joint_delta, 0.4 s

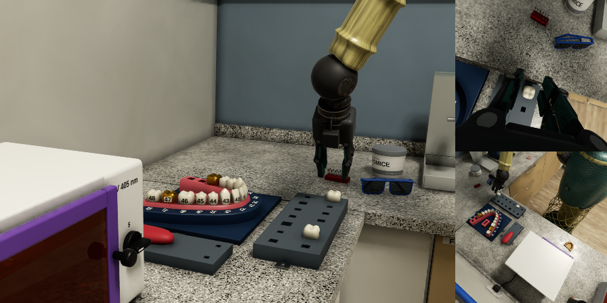R joints 146 10 3 121 -78 -37 131, 677 -356 107, 21 -45 -87, -91 -41 -1, 38. Torso joints 666. Base. Camera 117 578 380, 67 -71 -23, -72 -69 2

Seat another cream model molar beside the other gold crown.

R483485490501493507537500 B500500500
